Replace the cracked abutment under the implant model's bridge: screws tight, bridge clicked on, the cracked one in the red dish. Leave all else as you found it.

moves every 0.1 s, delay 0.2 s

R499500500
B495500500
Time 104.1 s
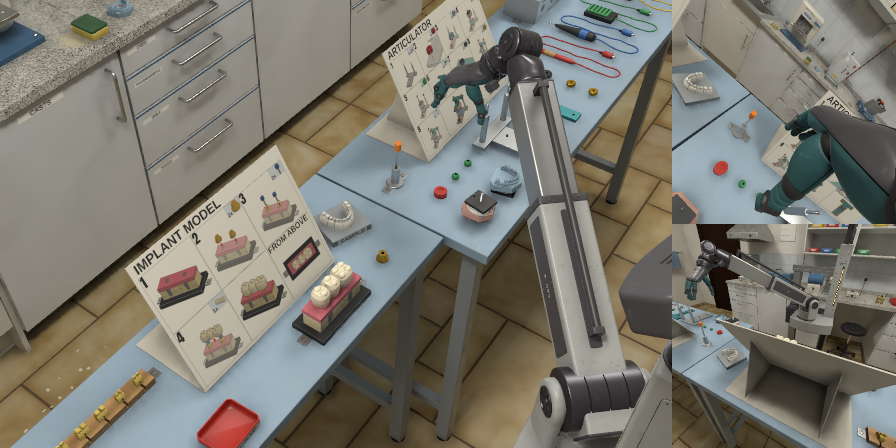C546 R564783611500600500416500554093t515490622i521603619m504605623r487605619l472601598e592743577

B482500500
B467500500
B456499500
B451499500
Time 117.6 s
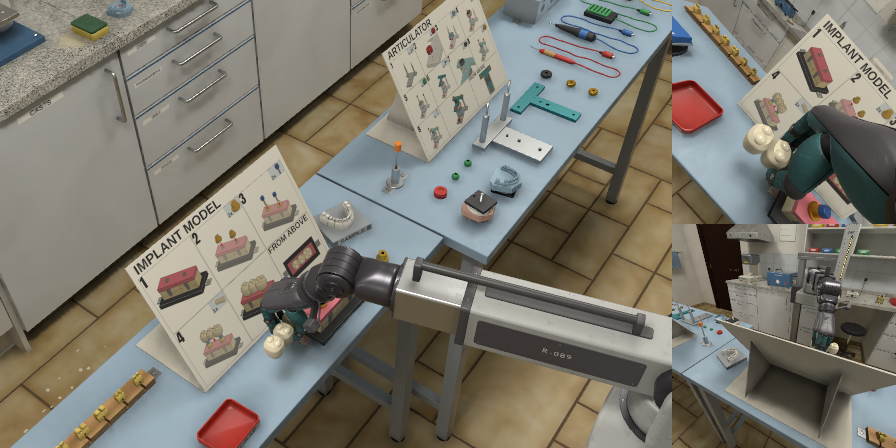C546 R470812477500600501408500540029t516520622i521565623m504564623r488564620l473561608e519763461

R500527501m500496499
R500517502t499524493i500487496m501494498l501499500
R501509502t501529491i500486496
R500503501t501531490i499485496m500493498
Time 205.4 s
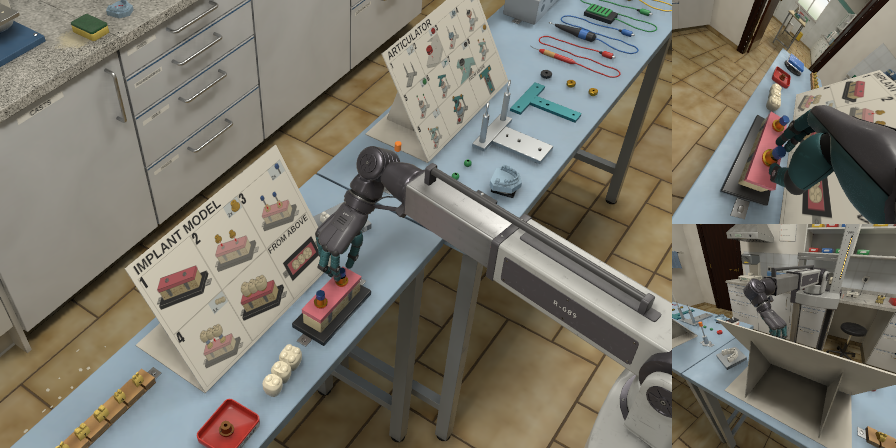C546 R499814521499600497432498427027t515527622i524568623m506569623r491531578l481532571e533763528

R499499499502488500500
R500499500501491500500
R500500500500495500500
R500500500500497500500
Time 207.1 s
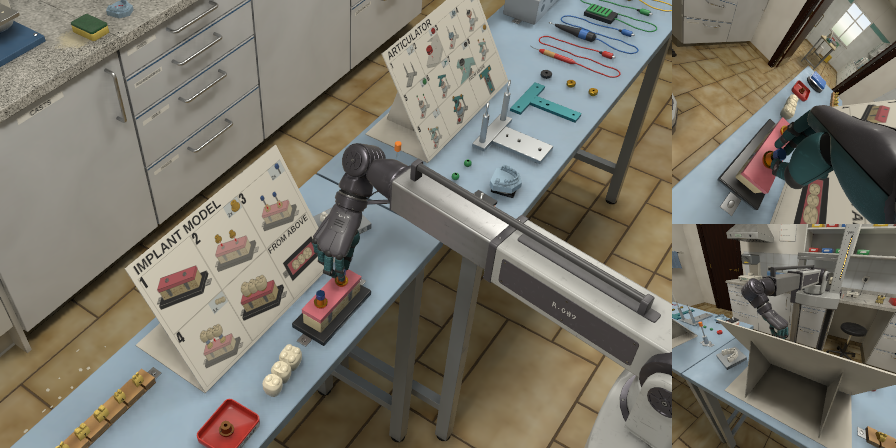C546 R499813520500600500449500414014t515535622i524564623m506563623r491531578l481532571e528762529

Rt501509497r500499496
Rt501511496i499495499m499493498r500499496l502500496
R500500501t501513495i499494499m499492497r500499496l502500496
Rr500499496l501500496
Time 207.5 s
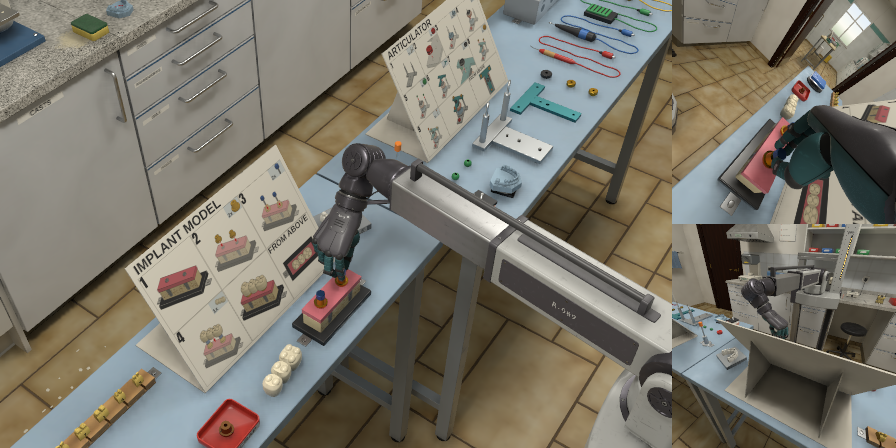C546 R499813520500600500449500414011t515536621i523562623m506561623r492530574l483531566e528762529

R500500501500504500500t501515494i499492498m500491496r500499496l501499496
R500501501500522500500i499492498r500499496l501499496
R500501501500541500500r500499496
R500500501500550500500t501516494i499491498r500499496l500500498
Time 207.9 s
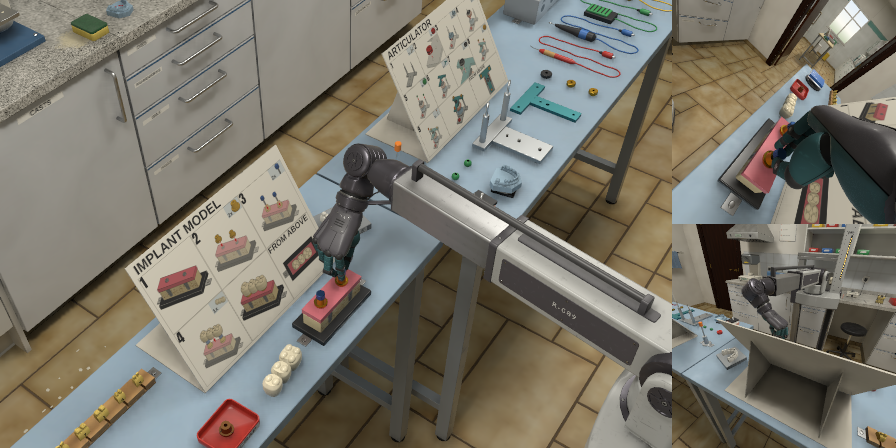C546 R499814520500600500437500422010t515536621i523561623m506560622r492529570l484530560e531762527

R499500501500552500500t502519493i499490498m499490496r500500496
R499501501500552500500t502520491i498489497m499489495l500501499
R499501501501552500500t502521491r500500497l500501499
R499501501501552500500m500492496r500500497
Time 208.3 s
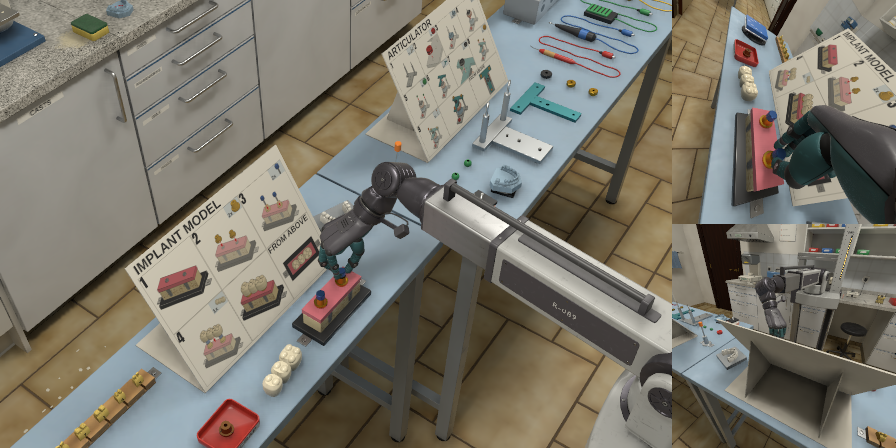C546 R499813520501600499401501488009t516536621i524561623m506558622r492528566l483530558e543762511

R499501501501552500500
R499501501501552500500
R498501501501552500500
R498501502501552500500
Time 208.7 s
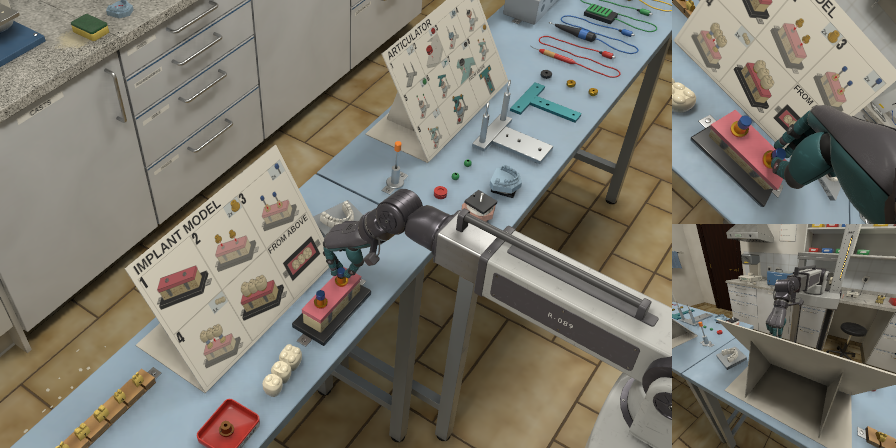C546 R499813520501600499422501562009t516536622i524561623m506558622r492528565l483531557e543762492

R498501502500552499500
R499501503500552499500
R499501503501553499500
R499501503500553498500m500493497r500501498
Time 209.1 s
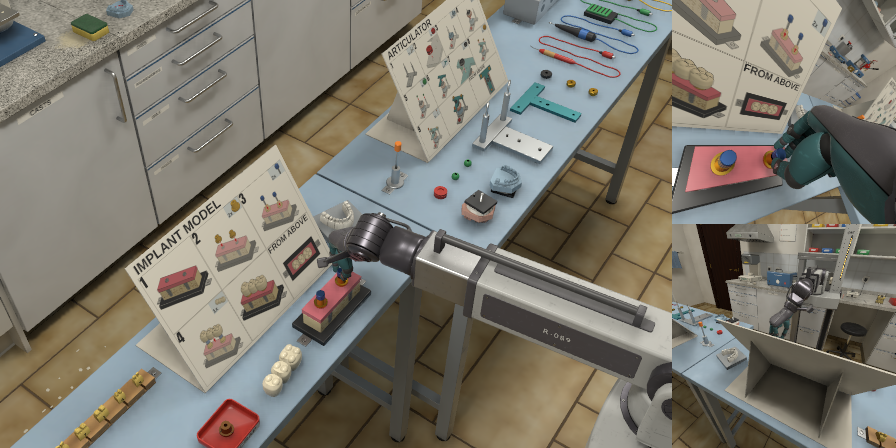C546 R499813520499600499488501599009t515535622i524560622m506558621r492528565l483531557e528762482

R499501503499553498500
R499501503499552498500
R500501503499552498500
R500501503499552499500
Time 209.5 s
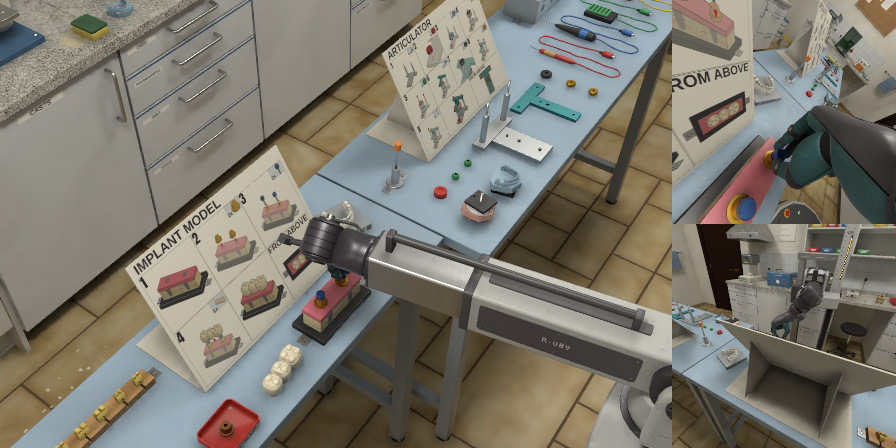C546 R499813520498600500562501578009t514535622i523560622m506558622r492529564l483531556e507762486

R501501503499549499500
R501501503499531499500
hold
hold
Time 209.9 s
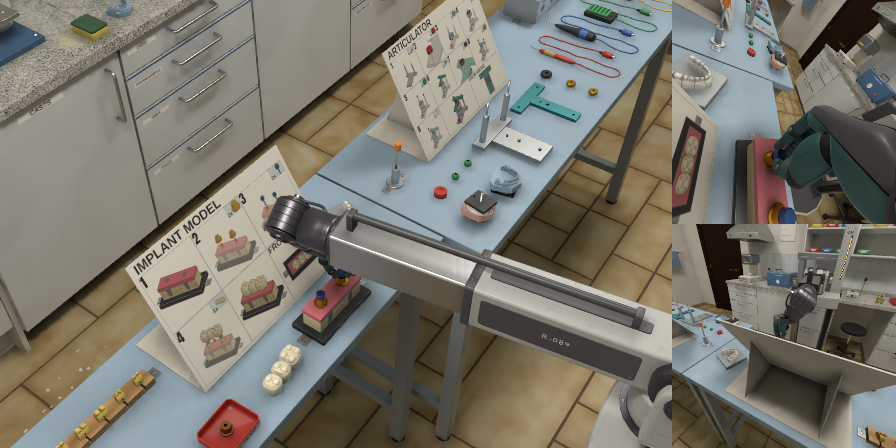C546 R499814520498600501597501525009t513535622i523559622m506559622r492529564l483531556e495762498

Rt506522490m500492497
Rt505517493i499494498m500494498
Rt501506498i500498499m500498499r500500499
Rt499500500i500501500m500501500r500500501
Rt500499500r499500500
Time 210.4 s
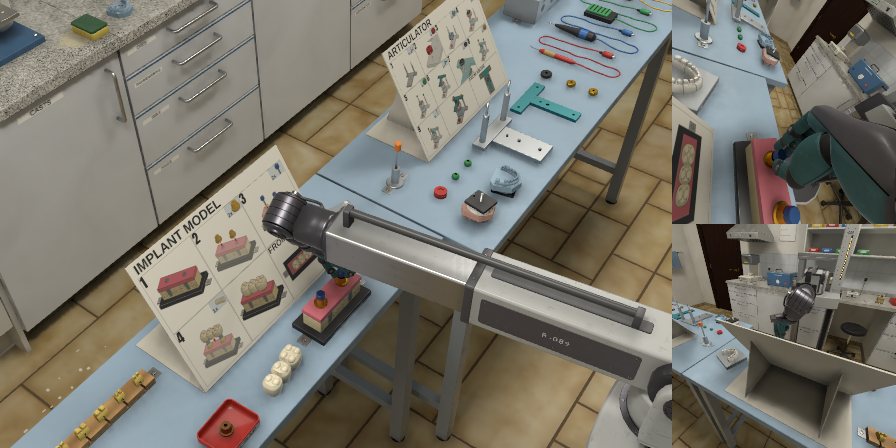C546 R499814520499600501597501523010t513534622i524559622m506559622r492529564l483531556e495762498

Ri500501501m500501500r500500499
Ri500502501m500501500r500500499
Rt501499499i500503500m500503500
Rt502496499i500504500m500506500r500500503l500500503
